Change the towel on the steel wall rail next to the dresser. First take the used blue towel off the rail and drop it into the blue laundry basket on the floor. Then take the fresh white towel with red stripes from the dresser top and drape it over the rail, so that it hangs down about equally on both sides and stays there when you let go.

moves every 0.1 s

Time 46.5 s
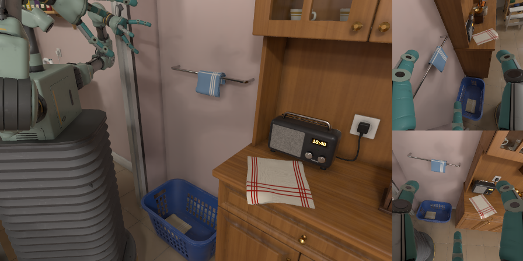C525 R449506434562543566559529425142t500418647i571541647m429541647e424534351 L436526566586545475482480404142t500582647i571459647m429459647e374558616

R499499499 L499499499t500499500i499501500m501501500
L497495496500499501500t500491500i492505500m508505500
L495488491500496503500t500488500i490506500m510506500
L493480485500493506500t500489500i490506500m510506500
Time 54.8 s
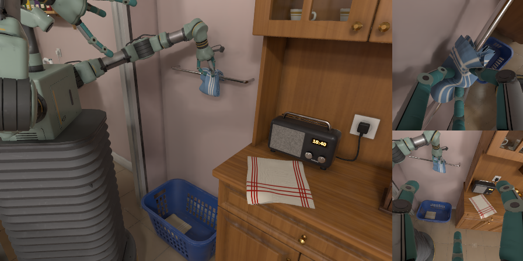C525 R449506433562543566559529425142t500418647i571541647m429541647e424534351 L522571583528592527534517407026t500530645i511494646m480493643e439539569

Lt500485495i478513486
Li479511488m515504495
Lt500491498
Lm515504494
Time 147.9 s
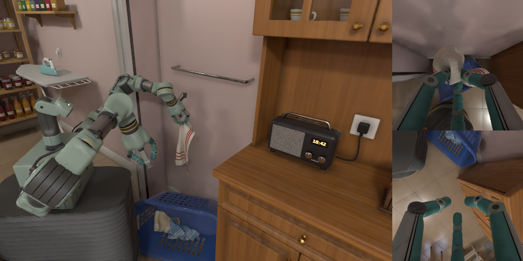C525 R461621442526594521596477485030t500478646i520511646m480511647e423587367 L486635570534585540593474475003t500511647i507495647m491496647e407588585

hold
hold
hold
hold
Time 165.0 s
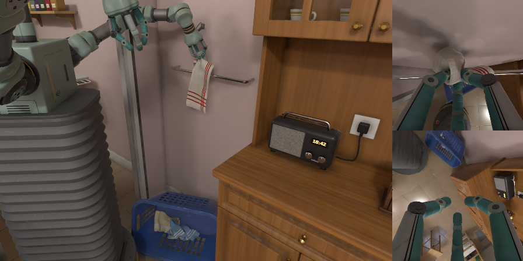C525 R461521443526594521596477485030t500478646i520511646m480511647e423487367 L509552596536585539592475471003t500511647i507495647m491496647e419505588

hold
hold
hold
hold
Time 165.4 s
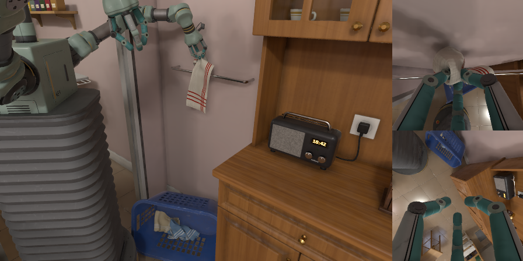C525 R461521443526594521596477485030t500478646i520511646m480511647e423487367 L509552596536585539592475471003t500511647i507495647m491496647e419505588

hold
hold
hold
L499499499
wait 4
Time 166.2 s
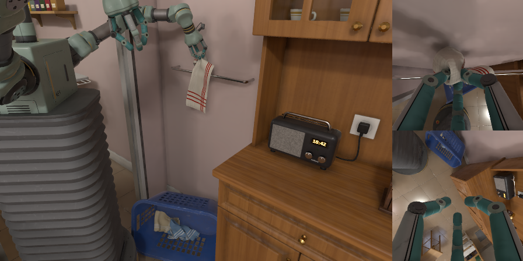C525 R461521443526594521596477485030t500478646i520511646m480511647e423487367 L510552596536585539592475471003t500511647i507495647m491496647e419505588

L498498499
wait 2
L498504499
L498510498
L498515498
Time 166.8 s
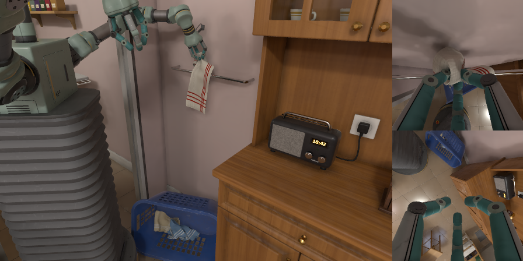C525 R461521443526594521596477485030t500478646i520511646m480511647e423487367 L509554595536585539592475471003t500511647i507495647m491496647e419505588

L497517498
L497517498500499500500
L497518498
L498516498
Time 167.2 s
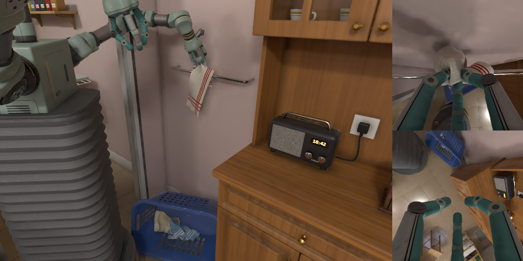C525 R461521443526594521596477485030t500478646i520511646m480511647e423487367 L509560595535585539592475471003t500511647i507495647m491496647e419508589

L499516499
L501514501
L502513503
L504509506501500499500
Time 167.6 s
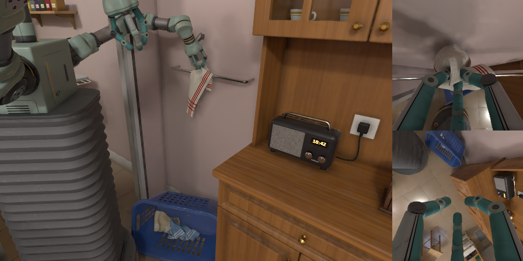C525 R461521443526594521596477485030t500478646i520511646m480511647e423487367 L509564595535585539592475471003t500511647i507496647m492496646e420510590

L506506508
L507502509501500499500
L508500509501500499500
L508498509501500498500
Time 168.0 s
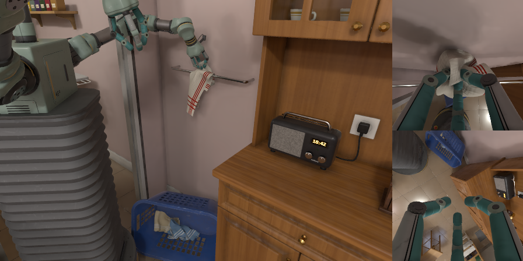C525 R461521443526594521596477485030t500478646i520511646m480511647e423487367 L512566599536584540592474471003t500511647i507496647m491496646e421512590

L507498509502500498500
hold
hold
hold
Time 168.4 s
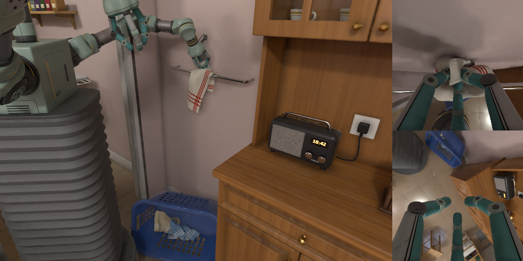C525 R461521443526594521596477485030t500478646i520511646m480511647e423487367 L514566601537583542592473471003t500511647i507496647m491496646e422513589

L499498500
hold
hold
L499498499
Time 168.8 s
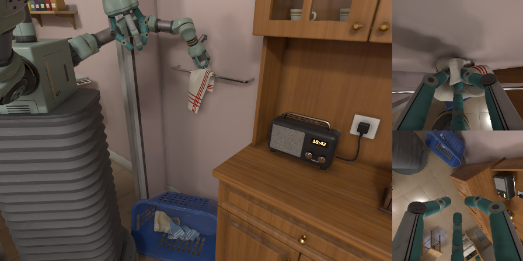C525 R461521443526594521596477485030t500478646i520511646m480511647e423487367 L514565601537583542592473471003t500511647i507495647m491496646e422513589

hold
hold
hold
hold
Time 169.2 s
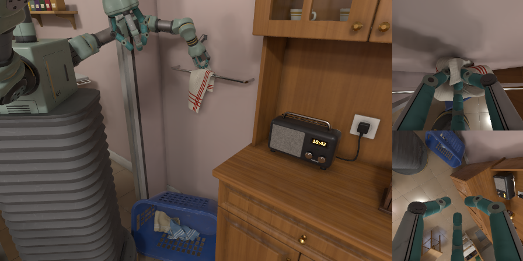C525 R461521443526594521596477485030t500478646i520511646m480511647e423487367 L514565601537583542592473471003t500511647i507495647m491496646e422513589

hold
hold
hold
hold
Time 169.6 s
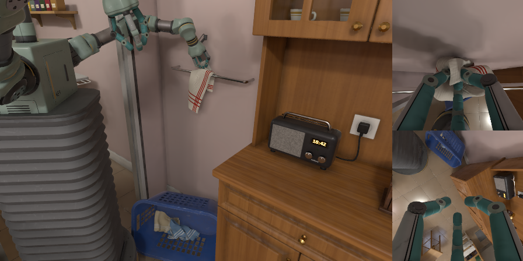C525 R461521443526594521596477485030t500478646i520511646m480511647e423487367 L514565601537583542592473471003t500511647i507495647m491496646e422513589

hold
hold
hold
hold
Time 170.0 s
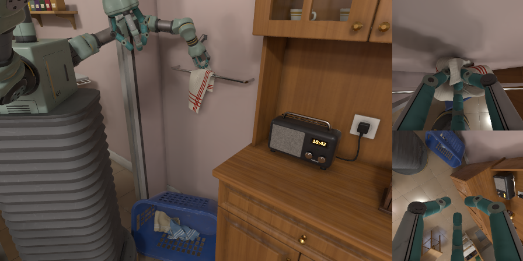C525 R461521443526594521596477485030t500478646i520511646m480511647e423487367 L514565601537583542592473471003t500511647i507495647m491496646e422513589

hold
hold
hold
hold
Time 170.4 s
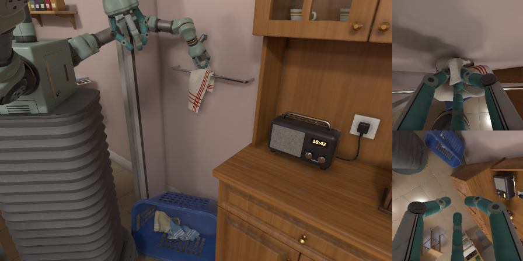C525 R461521443526594521596477485030t500478646i520511646m480511647e423487367 L514565601537583542592473471003t500511647i507495647m491496646e422513589

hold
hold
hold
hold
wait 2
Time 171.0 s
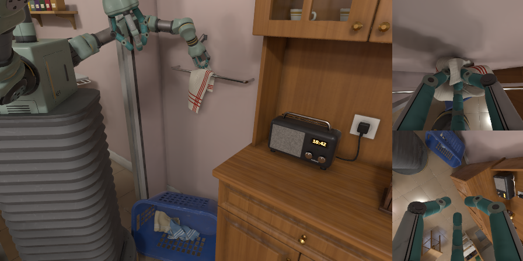C525 R461521443526594521596477485030t500478646i520511646m480511647e423487367 L514565601537583542592473471003t500511647i507495647m491496646e422513589

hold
L499497499t500485491i482511486m519510487
Lt500503497i500500495m501499496
L499496499t500519500i518490500m483489500
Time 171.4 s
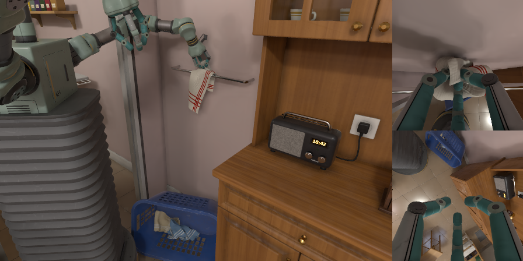C525 R461521443526594521596477485030t500478646i520511646m480511647e423487367 L514565601537583542592473471005t500513646i508496645m491496645e422513589

L498496499t500523500i523487500m478486501
L498496499t500521501i523486502m477486502
L498496499t500510500i512493501m488493501
L498496500t500503500
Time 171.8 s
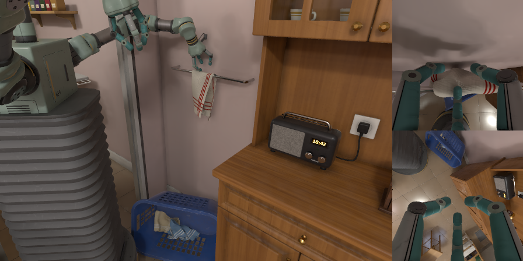C525 R461521443526594521596477485030t500478646i520511646m480511647e423487367 L514564601538583542592473471054t500535646i530483647m470483647e422512589

hold
L499496499
hold
L499496499
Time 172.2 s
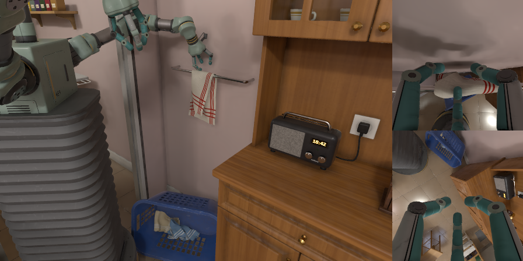C525 R461521443526594521596477485030t500478646i520511646m480511647e423487367 L514564601538583542592473471054t500535647i530482647m470482647e422512589

hold
L498495499t500504500i504498500m497498500
L497492497t500506500i505497500m495497500
L495486496
